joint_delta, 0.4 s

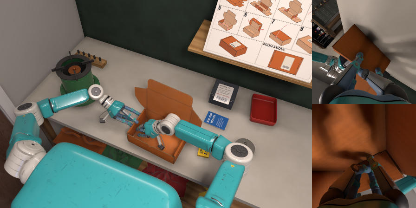R joints 72 29 -79 93 80 -40 -22, 433 74 884, 6 65 -76, -16 75 64, 0, tips 0 13 112, 18 0 131, 0 17 131, -13 0 130. L joints 42 51 -47 95 119 -58 -71, 441 127 915, -9 -86 -50, 7 50 -87, 0, tips 0 -24 110, 12 0 129, 0 -34 133, -56 0 130. Torso joints 454. Base. Camera -138 -227 1945, 56 23 -80, 39 -92 1

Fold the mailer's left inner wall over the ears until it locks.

R501493502496502503500508t500504496i500500500m500523502r495500501 L499495495501495507504500t500499498i510500501m500550482r533500502 B500500500
